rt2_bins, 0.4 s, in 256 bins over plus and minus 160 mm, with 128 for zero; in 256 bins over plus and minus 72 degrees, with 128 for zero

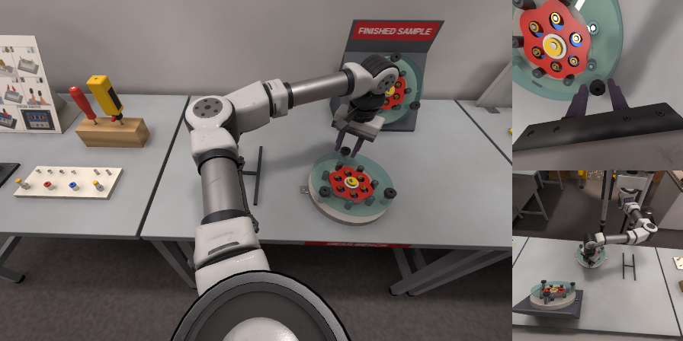R 728 -232 74, -1 -1 -100, 54 84 -1, 36. Base. Head 3 50. Camera 247 4 547, 64 3 -77, 5 -100 0

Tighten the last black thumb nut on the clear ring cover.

0 128 128 128 129 129 213 171 128 128 128 128 128
